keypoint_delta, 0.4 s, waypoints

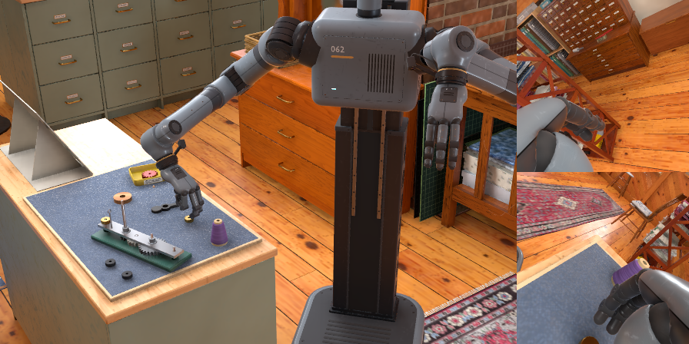R -233 1041 1822, -1 100 0, 70 0 -71, 38, tips 17 20 123, 26 73 125, 6 74 125, -13 40 67. L 352 658 1373, 1 100 0, 28 0 96, 96, tips 17 13 122, 29 -106 123, 6 -107 125, -18 -107 121. Base. Camera 1094, -1 45 89, 100 3 0

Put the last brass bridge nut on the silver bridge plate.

R499527499498501504505500498t500500500i500500500m500500500r500500500 L500500500 B500500500
